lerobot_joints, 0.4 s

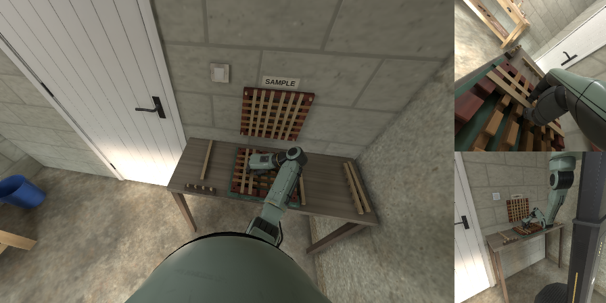R joints 30 27 79 52 -105 -97, 619 -119 45, 24 15 -96, 19 96 19, 2, tips 20 41 148, 21 71 150, 9 54 76, -14 51 67. Torso joints 619. Base. Head 1 49. Camera 108 2 796, 66 1 -76, 2 -100 0
{"j1.pos": 29.9, "j2.pos": 26.7, "j3.pos": 79.5, "j4.pos": 51.5, "j5.pos": -105.3, "j6.pos": -96.9, "grip.pos": 2, "thumb_x.pos": 19.6, "thumb_y.pos": 40.9, "thumb_z.pos": 148.1, "index_x.pos": 21.5, "index_y.pos": 70.6, "index_z.pos": 150.0, "middle_x.pos": 8.5, "middle_y.pos": 53.6, "middle_z.pos": 76.0, "ring_x.pos": -13.8, "ring_y.pos": 51.5, "ring_z.pos": 67.4, "t1.pos": 618.8, "forward.pos": 0.0, "left.pos": 0.0, "turn_left.pos": 0.0, "pan.pos": 1.3, "tilt.pos": 49.1}

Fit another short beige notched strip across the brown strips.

{"j1.pos": 26.9, "j2.pos": 25.7, "j3.pos": 83.8, "j4.pos": 44.2, "j5.pos": -105.5, "j6.pos": -95.9, "grip.pos": 0, "thumb_x.pos": 22.4, "thumb_y.pos": 52.8, "thumb_z.pos": 144.9, "index_x.pos": 23.4, "index_y.pos": 58.2, "index_z.pos": 145.9, "middle_x.pos": 8.5, "middle_y.pos": 53.6, "middle_z.pos": 75.9, "ring_x.pos": -13.8, "ring_y.pos": 51.7, "ring_z.pos": 67.5, "t1.pos": 618.8, "forward.pos": 0.0, "left.pos": 0.0, "turn_left.pos": 0.0, "pan.pos": 1.3, "tilt.pos": 49.2}
